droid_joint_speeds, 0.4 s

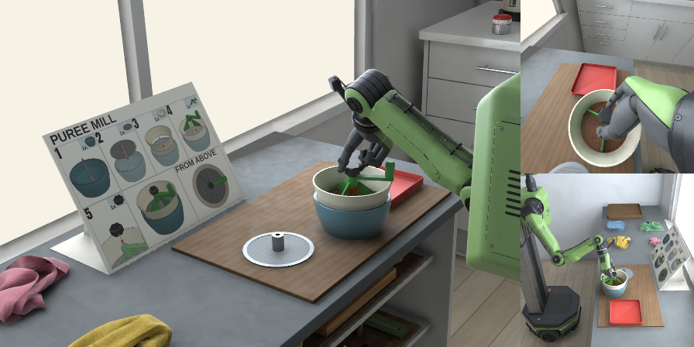R joints 31 28 93 -105 101, 583 -414 150, 45 14 -88, -18 -95 -24, 27, tips 15 17 124, 15 75 125, 7 44 74, -10 41 65. Torso joints 689. Base. Camera -189 808 764, 59 -70 -40, -78 -62 -5

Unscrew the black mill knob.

[-0.06, 0.01, 0.04, 0.08, 0.08, 0.79, -0.001, 0.013, 0.000, 0.000, -0.009, 0.000, 0.000, 0.000, 0.000, 0.000, 0.000, 0.000, 0.000, 0.000, 0.000, 0.000]
